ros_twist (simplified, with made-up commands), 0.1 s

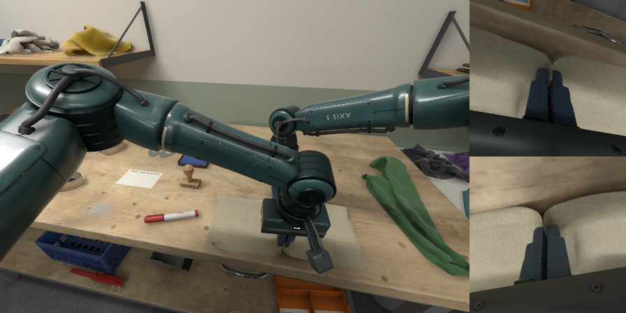R 481 -114 694, -15 1 -99, -7 -100 0, 3. L 357 -105 692, 16 0 -99, 9 100 1, 3. Base. Head 0 34. Camera 118 0 1074, 83 0 -56, 0 -100 0

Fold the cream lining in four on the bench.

right_twist: {linear: {x: 0.010, y: 0.035, z: 0.065}, angular: {x: 0.00, y: -0.01, z: 0.07}}
right_gripper: {position: 0.005}
left_twist: {linear: {x: 0.005, y: 0.041, z: 0.070}, angular: {x: -0.01, y: -0.01, z: 0.07}}
left_gripper: {position: 0.000}
cmd_vel: {linear: {x: 0.000, y: 0.000}, angular: {z: 0.00}}
head: {pan: 0.00, tilt: 0.00}
